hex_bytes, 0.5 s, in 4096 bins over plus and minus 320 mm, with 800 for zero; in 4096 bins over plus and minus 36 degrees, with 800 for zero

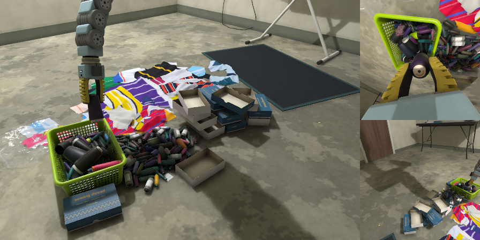R -325 484 848, 0 91 -41, 67 30 68, 39. Base. Camera 708, 0 56 83, 100 0 0

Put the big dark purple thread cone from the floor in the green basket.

81479B96E7CA68F7C3AE7800800800
